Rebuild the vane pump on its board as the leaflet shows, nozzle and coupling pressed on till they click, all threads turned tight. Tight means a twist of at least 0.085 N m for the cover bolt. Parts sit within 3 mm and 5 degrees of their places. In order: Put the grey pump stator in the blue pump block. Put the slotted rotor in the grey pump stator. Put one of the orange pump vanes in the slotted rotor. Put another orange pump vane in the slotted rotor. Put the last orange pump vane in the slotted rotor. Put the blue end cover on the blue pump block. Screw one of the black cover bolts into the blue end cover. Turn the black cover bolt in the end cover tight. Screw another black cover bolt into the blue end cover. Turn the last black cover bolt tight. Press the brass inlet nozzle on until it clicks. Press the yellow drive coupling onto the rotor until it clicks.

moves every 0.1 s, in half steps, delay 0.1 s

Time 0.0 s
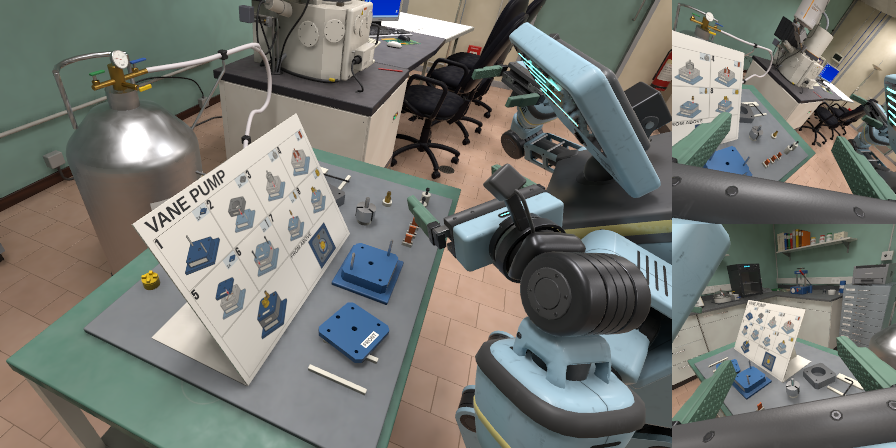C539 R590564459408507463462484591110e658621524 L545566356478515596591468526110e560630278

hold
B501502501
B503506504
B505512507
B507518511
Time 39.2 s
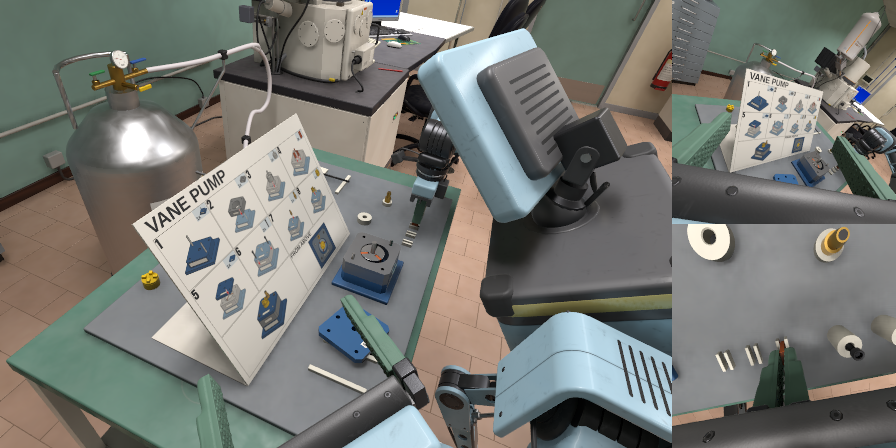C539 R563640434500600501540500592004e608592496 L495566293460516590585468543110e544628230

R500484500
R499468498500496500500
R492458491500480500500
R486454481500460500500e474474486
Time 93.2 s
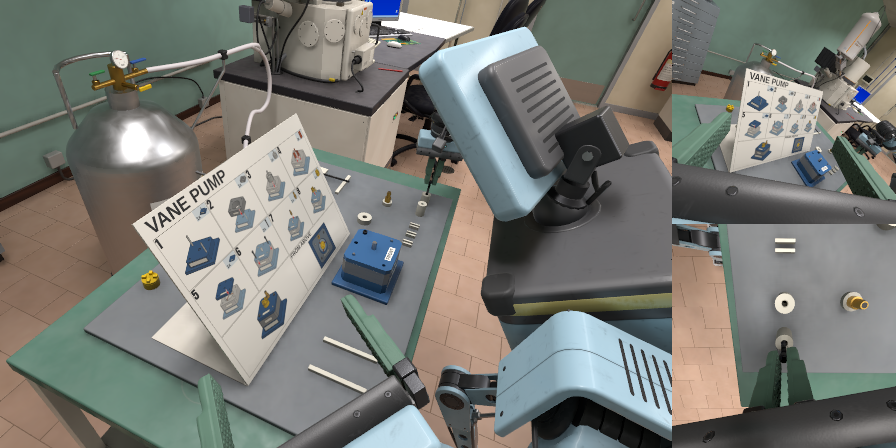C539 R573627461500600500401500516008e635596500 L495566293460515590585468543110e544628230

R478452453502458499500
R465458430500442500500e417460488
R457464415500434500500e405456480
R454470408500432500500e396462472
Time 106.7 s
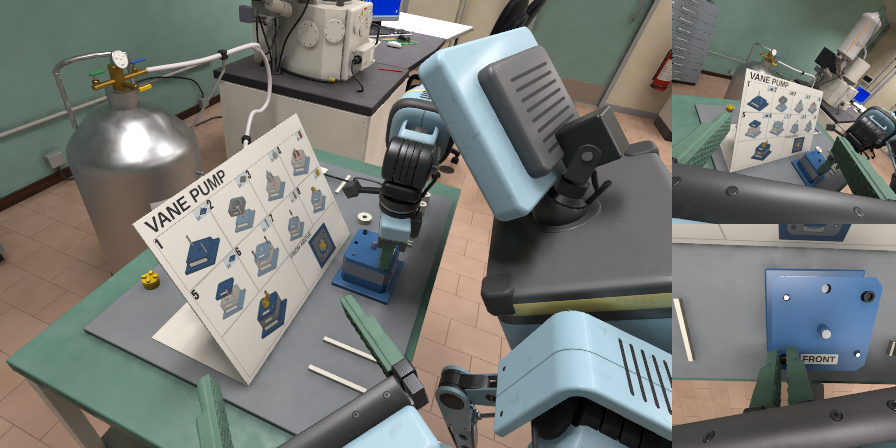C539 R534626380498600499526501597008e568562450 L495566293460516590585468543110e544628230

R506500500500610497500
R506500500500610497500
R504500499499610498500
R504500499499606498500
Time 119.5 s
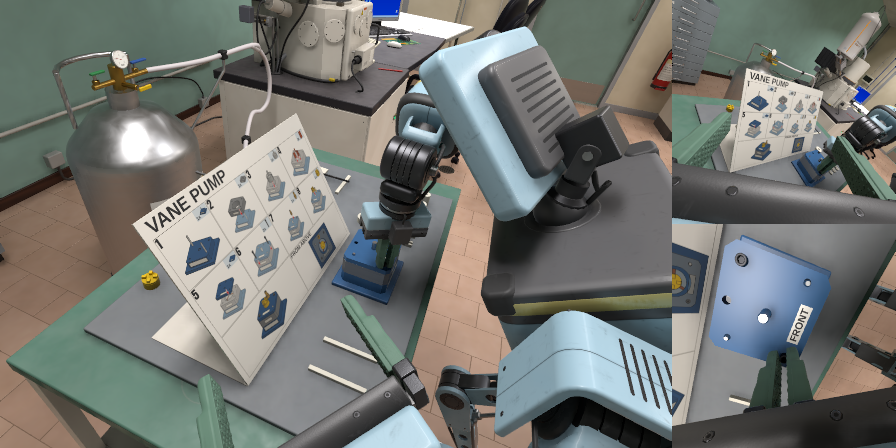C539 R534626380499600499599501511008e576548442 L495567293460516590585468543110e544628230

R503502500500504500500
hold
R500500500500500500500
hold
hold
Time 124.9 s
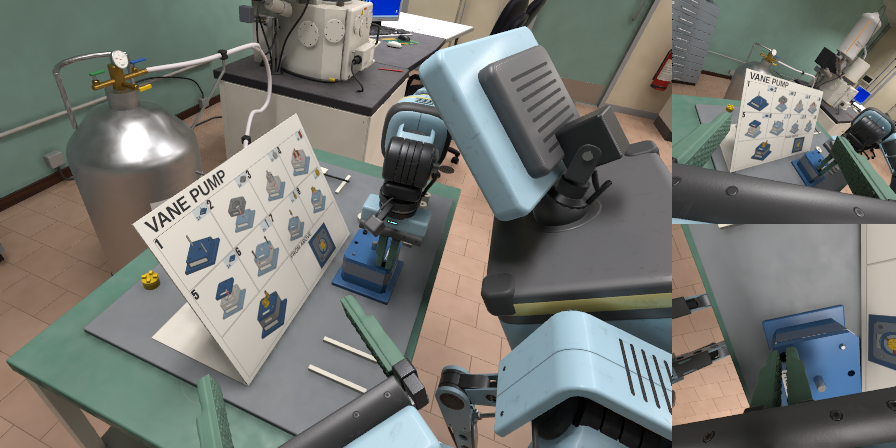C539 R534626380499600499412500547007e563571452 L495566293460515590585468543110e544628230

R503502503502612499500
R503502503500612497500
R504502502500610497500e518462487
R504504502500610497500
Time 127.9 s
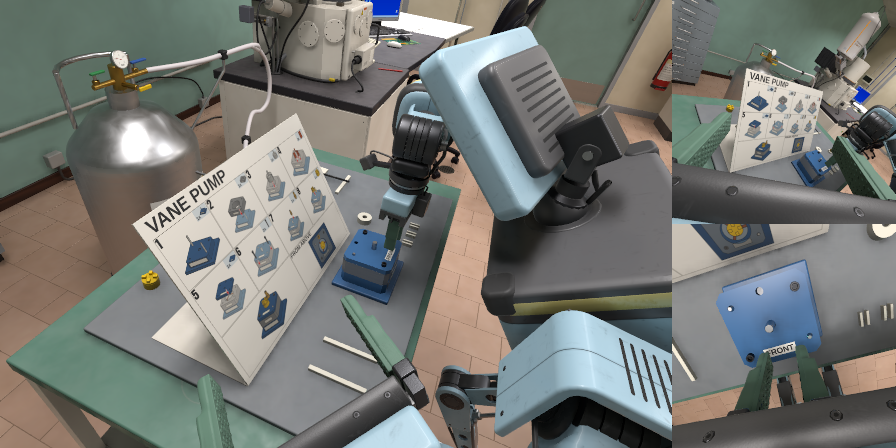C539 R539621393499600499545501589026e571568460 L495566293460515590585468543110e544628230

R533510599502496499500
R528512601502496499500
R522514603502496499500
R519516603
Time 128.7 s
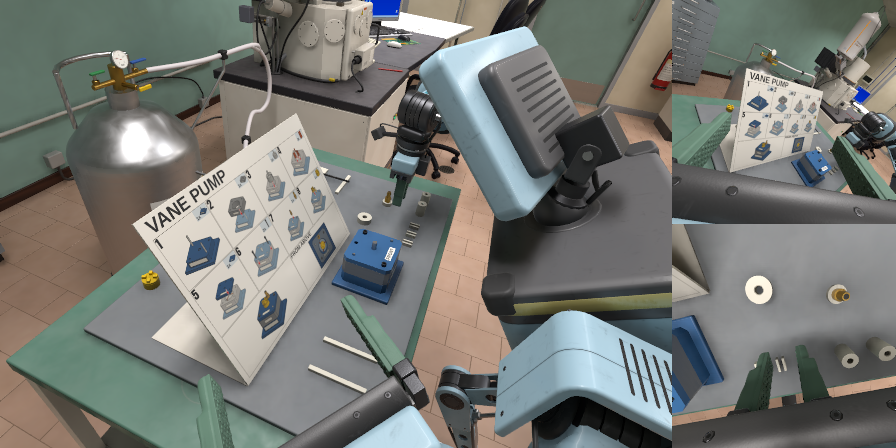C539 R549627438499600499540501592026e601582491 L495566293460515590585468543110e544628230

R496520589
R493518570503498500500
R493514549501498502500
R495510528
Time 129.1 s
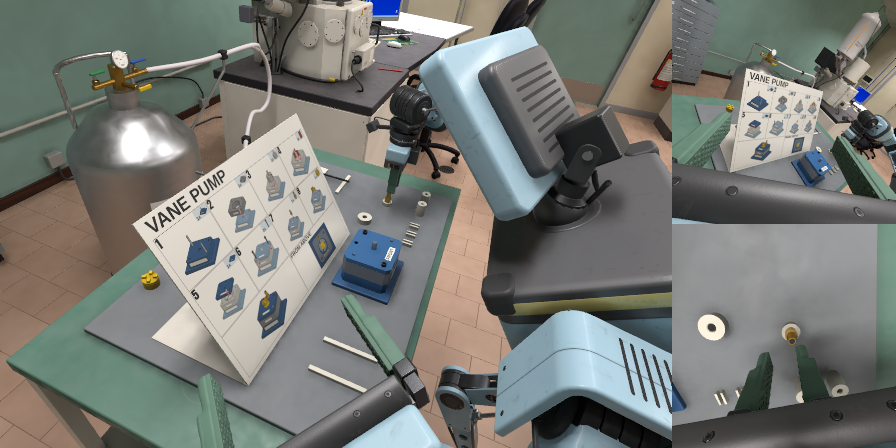C539 R548631456500600500538500593026e612589496 L495566293460515590585468543110e544628230

R496504511
hold
hold
hold
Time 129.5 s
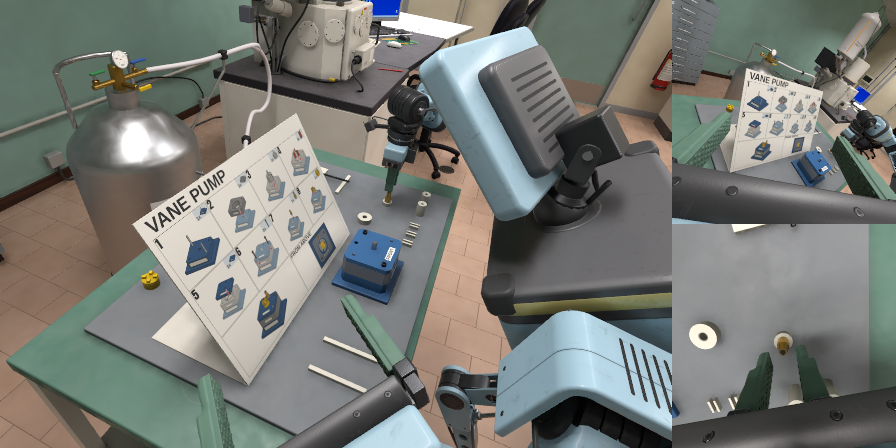C539 R548632458500600500538500593026e613590497 L495566293460515590585468543110e544628230

R502524499e500504500
R500546497e503512503
R502540499e501510502
R500520500
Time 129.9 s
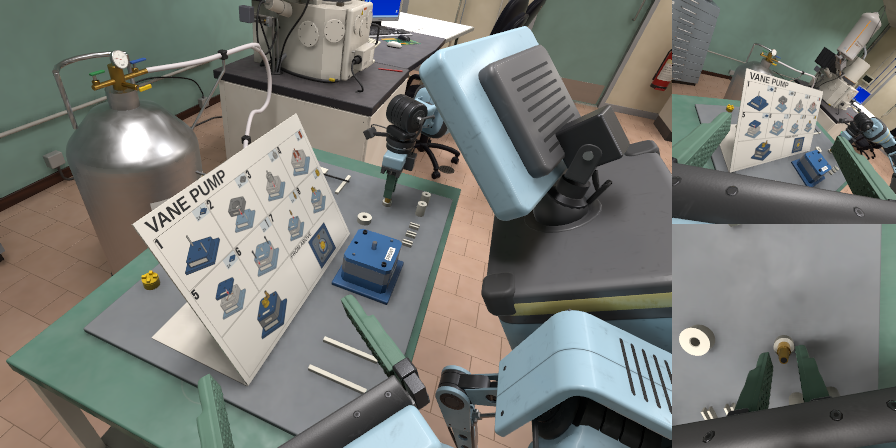C539 R548638458500600500538500593026e613591497 L495566293460516590585468543110e544628230

hold
R500502500
R500500500500500500474
hold
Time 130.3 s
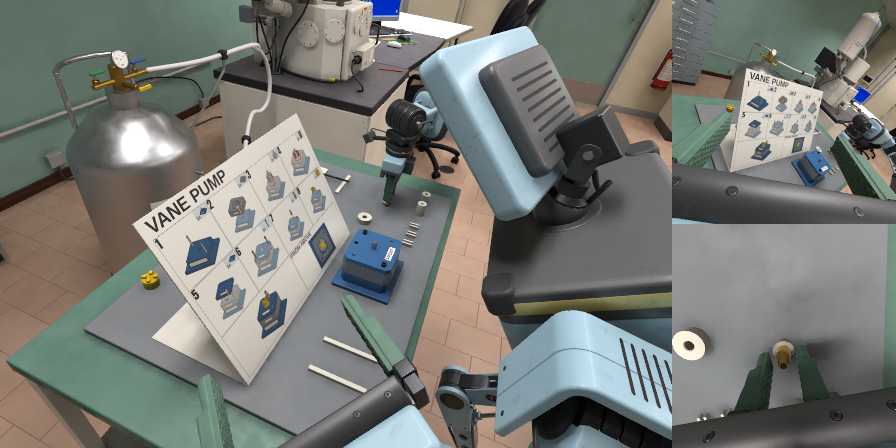C539 R548640458500600500538500593026e614592497 L495566293460516590585468543110e544628230

hold
hold
R500498500
R500484500
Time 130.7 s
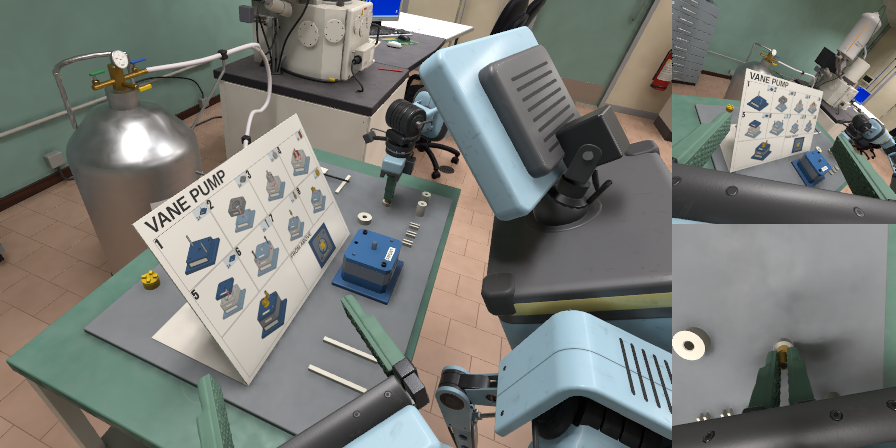C539 R548640458500600500538500593009e614592497 L495566293460516590585468543110e544628230

R498466494
R488452471
R477448446
R468450424
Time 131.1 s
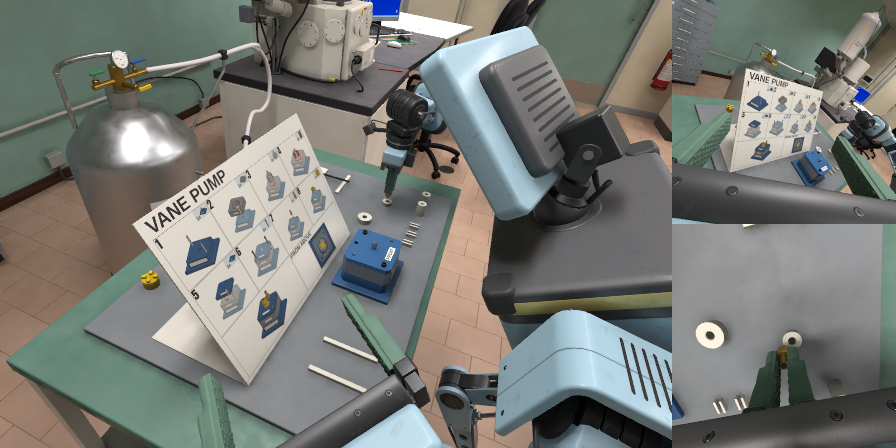C539 R546632454499600500538500593009e611589496 L496566293460516590585468543110e544628230

R465456411e426458461
R462460405e424456453
R462466403e423460445
R461470401
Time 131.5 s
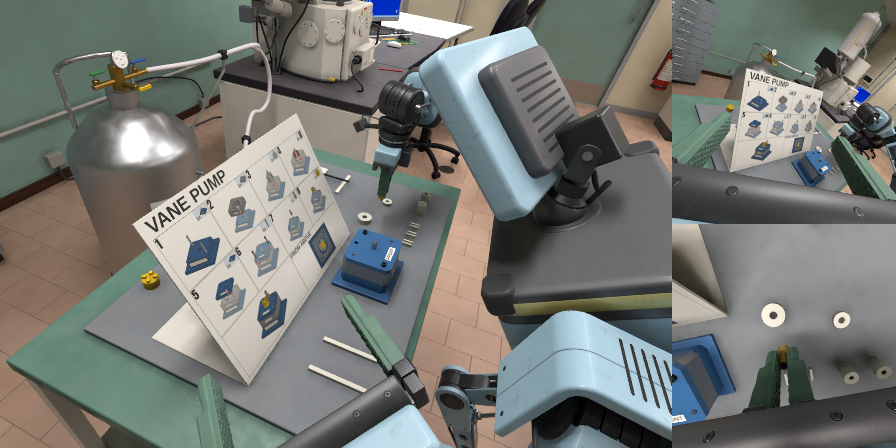C539 R538622434500600500538500593009e595580488 L495566293460516590585468543110e544628230

R460474402
R460478402
R461484401
R462496405498500501500
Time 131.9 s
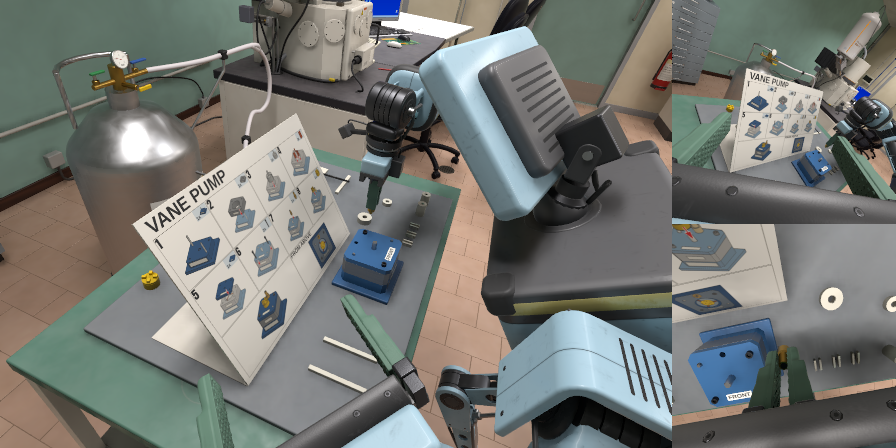C539 R529617412500600500538500593009e579574473 L495566293460516590585468543110e544628230

R466508418e453488435
R475516442
R487518467
R494512484
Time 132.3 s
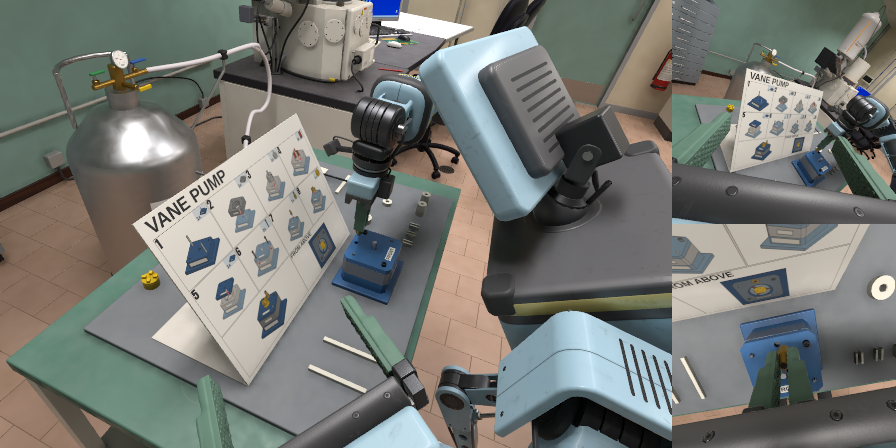C539 R522619397499600500538500593009e568571459 L495566293460516590585468543110e544628230

R497504497
hold
hold
R500504500499500498500
R498510501
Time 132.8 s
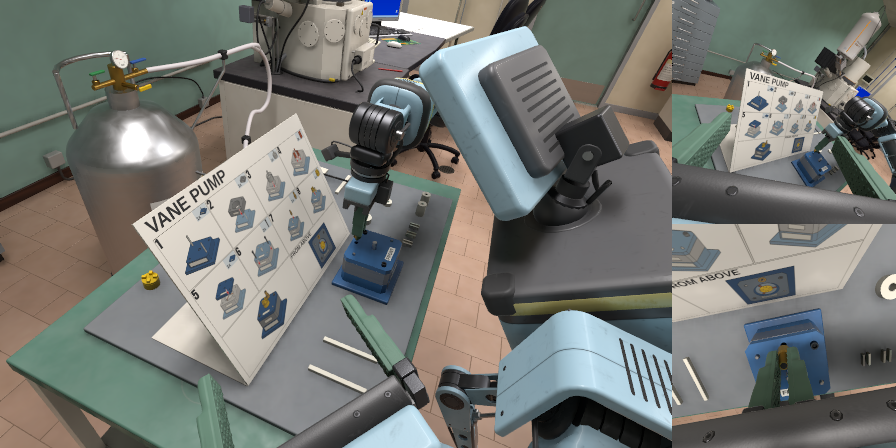C539 R522620396499600500538501593009e567572458 L495566293460516590585468543110e544628230

R498512501500500497500
R500512500
R500514500
R501518502
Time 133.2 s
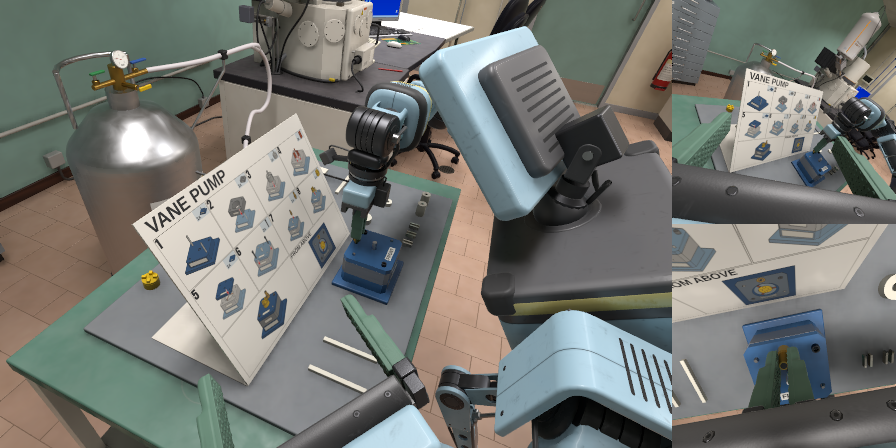C539 R522622396501600499538500593009e566573458 L495566293460515590585468543110e544628230

R501524502
R501530502
R500536500
R501538502
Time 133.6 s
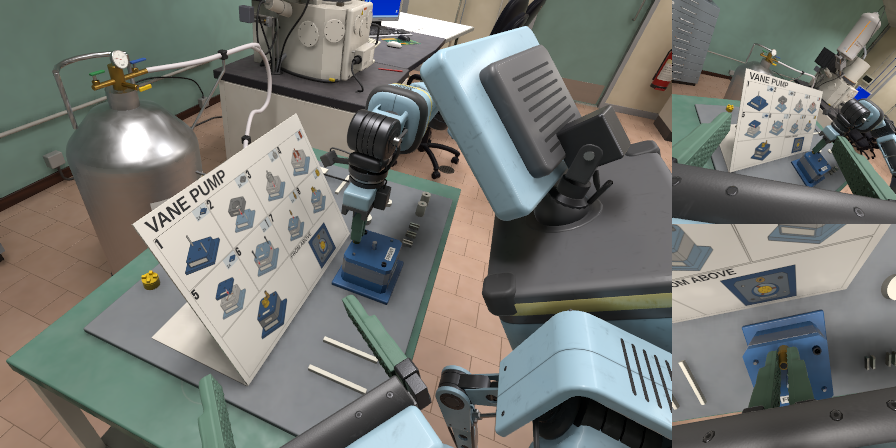C539 R522623396500600499538501593009e566574459 L496566293460515590585468543110e544628230

hold
hold
hold
hold
R500516503
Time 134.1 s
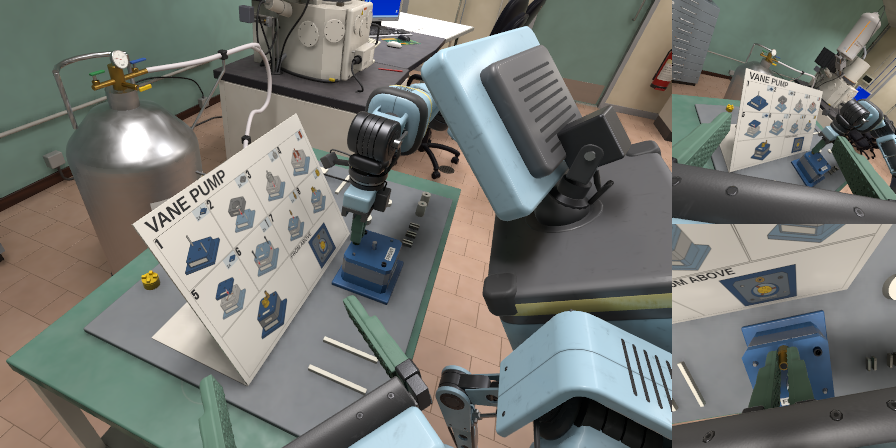C539 R522624396499600499538501593009e566574459 L496566293460515590585468543110e544628230

R500500503
R501496502
R501496502500500500514
hold
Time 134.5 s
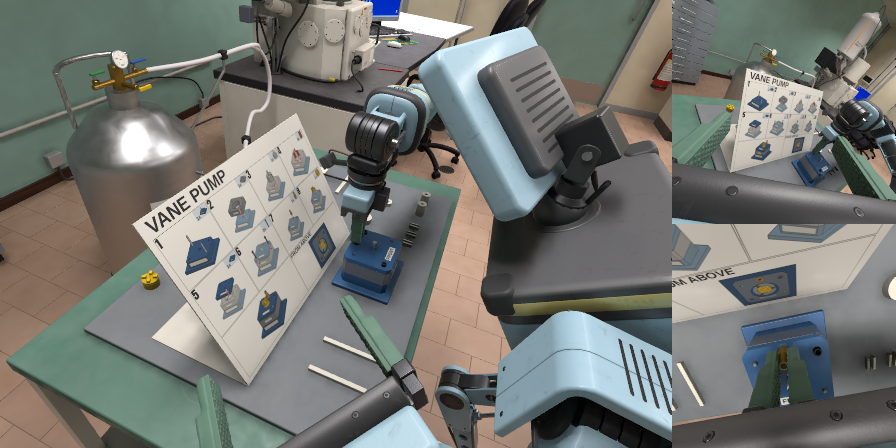C539 R522624396501600499538501593009e566574459 L495567293460516590585468543110e544628230

hold
hold
R498496501
R500474500
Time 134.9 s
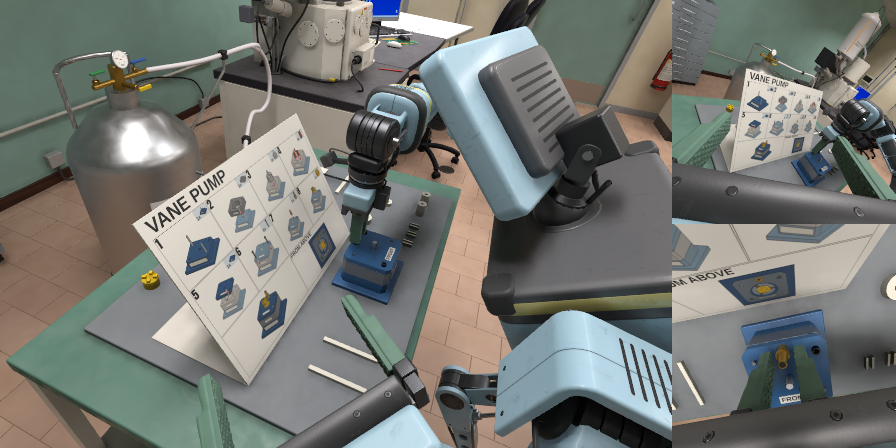C539 R522623396500600499538500593023e566574459 L495566293460515590585468543110e544628230

R502454506
R515460532501500504500
R528474566504502510500
R538484589506504513500
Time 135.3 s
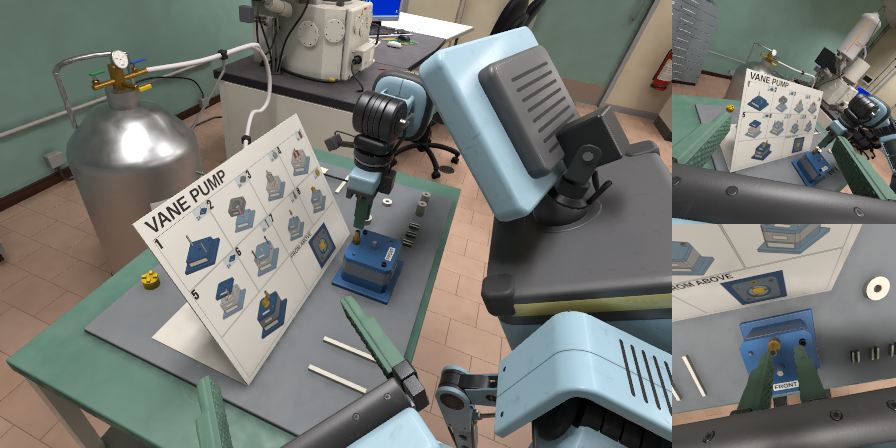C539 R524615401498600500538501593023e569571460 L495567293460515590585468543110e544628230

R542488596508504512500e573496574
R542490596508502512500e579500572
R542490596506502513500e582506566
R543492598506504513500
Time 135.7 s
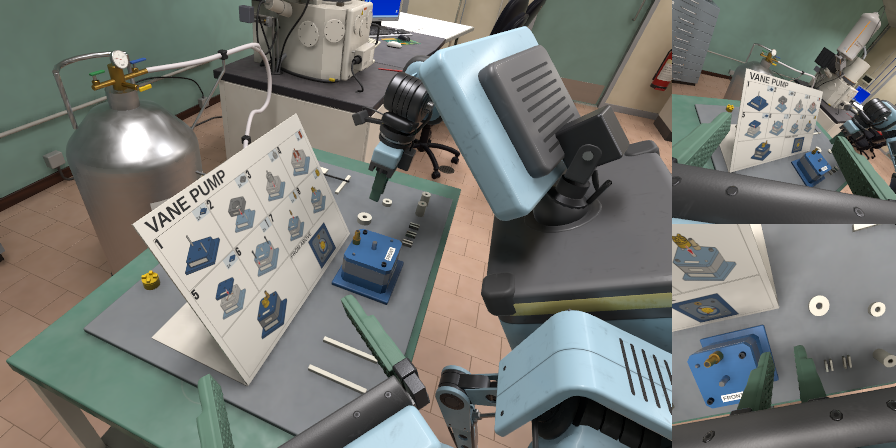C539 R533613421488599505540500592023e584571476 L495566293460515590585468543110e544628230

R543494598506504513500
R542496596509504513500
R542496596509502513500
R542494596506502513500e597532537
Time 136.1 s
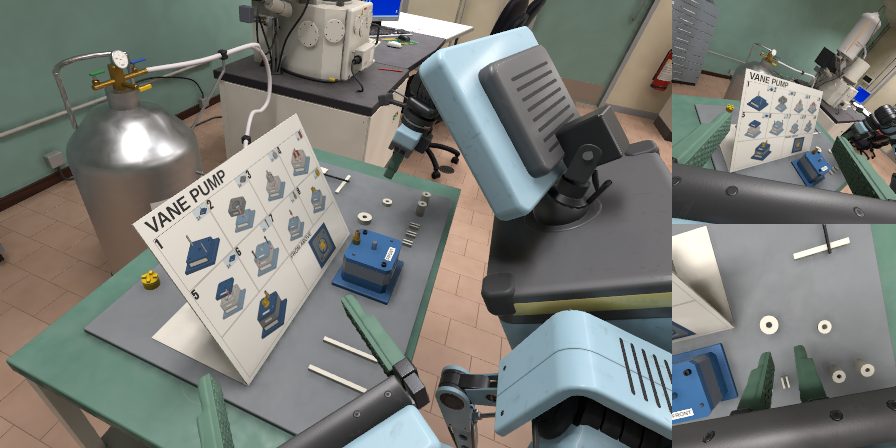C539 R543612443478597511543500590023e604575490 L495566293460515590585468543110e544628230

R543496598506504513500e599536530
R542496596506504513500e595548526
R542498596506504513500e592556520
R542500599508504512500
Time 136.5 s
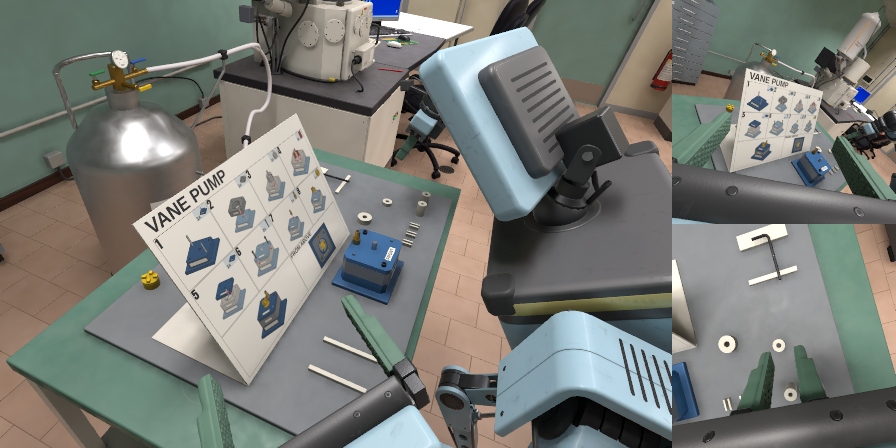C539 R552610464468593516545500589023e626585497 L495566293460515590585468543110e544628230

R542502596508502512500
R537504585508502512500
R531506569506502510500
R517504541502502506500
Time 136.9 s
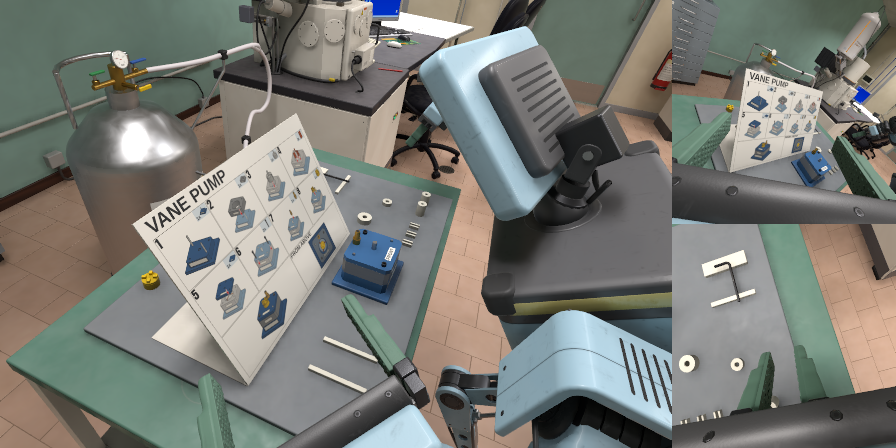C539 R561611484460589521546500589023e645595498 L496566293460515590585468543110e544628230

hold
hold
hold
hold
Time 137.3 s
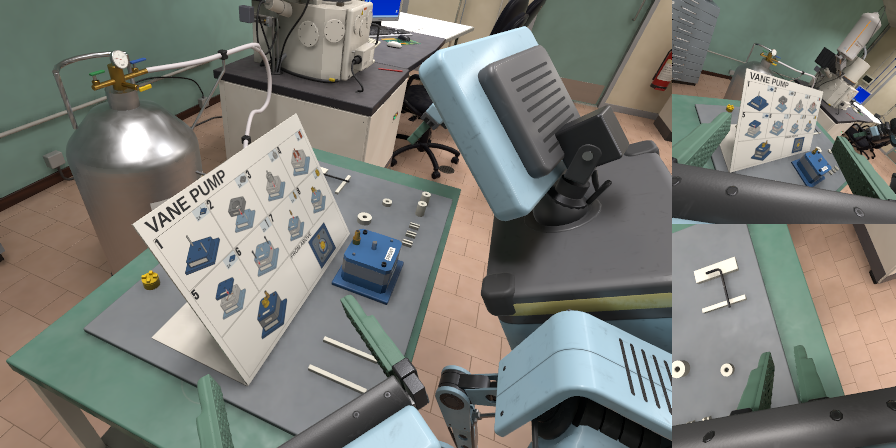C539 R563612488459588522547500588023e650598498 L495566293460515590585468543110e544628230

hold
B500501500
B500505500
B500511500
B500517500
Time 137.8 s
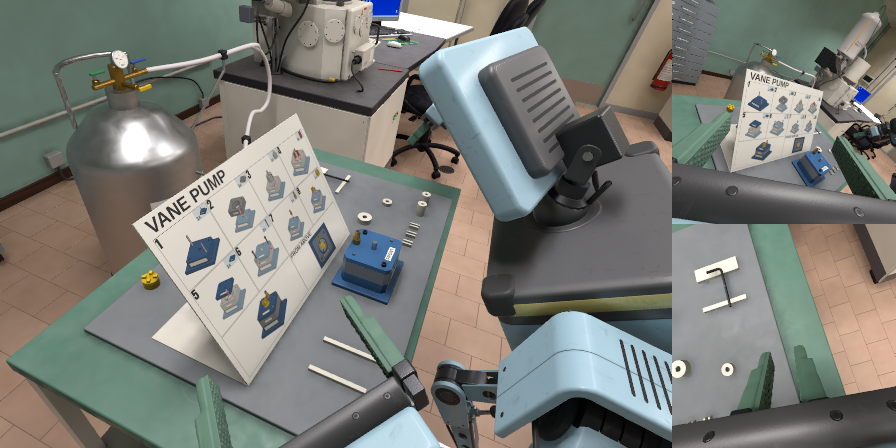C539 R562612487459588522547500588023e650598497 L495566292460516590585468543110e544628229

B500522500
B500526500
B500529500
B500532500
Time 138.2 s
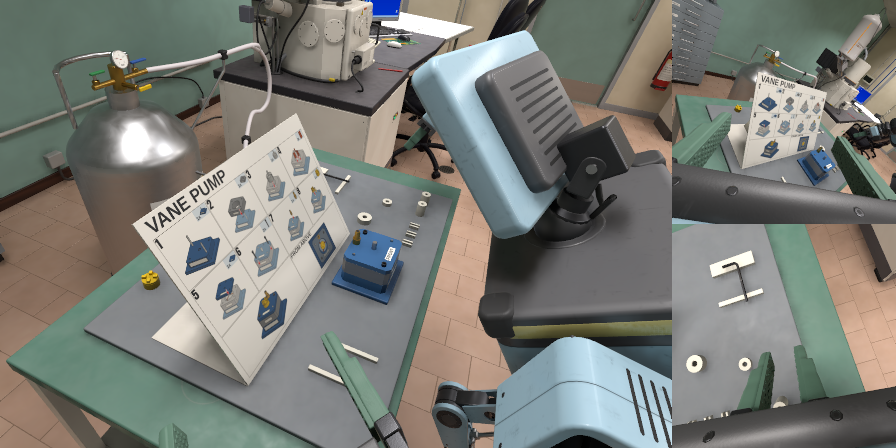C539 R558612477459588522547500588023e646598489 L491566283460516590585468543110e541628221

B500534500
B500536500
B500535500
B500534500
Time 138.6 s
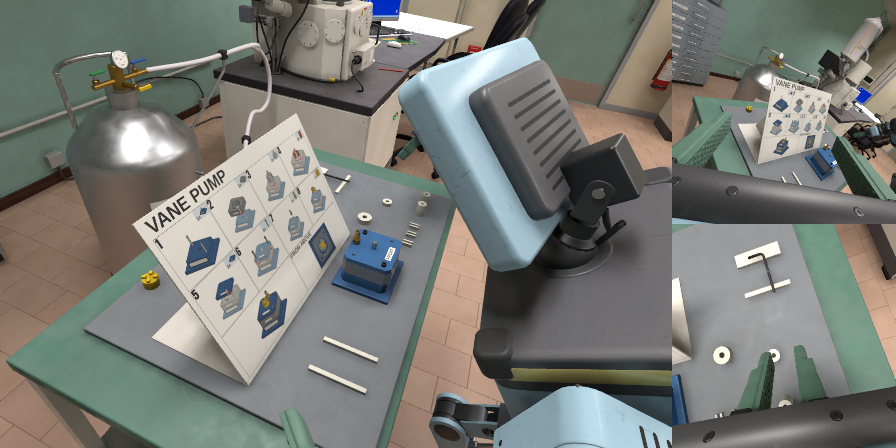C539 R552612463459588522547500588023e641598475 L485566269460516590585468543110e535628207

B500532500
B500530499
B500526499
B500522500
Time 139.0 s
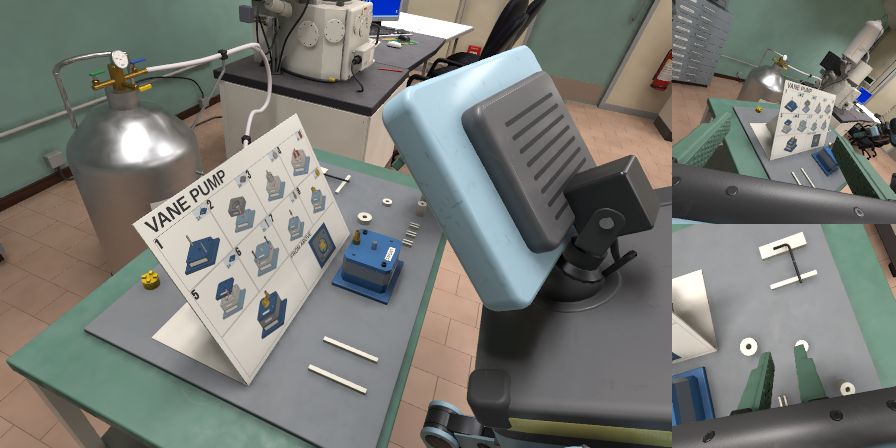C539 R547611450459588522547500588023e635598462 L480567256460515590585468543110e529628194

B500517501
B500512500
B500506500
hold
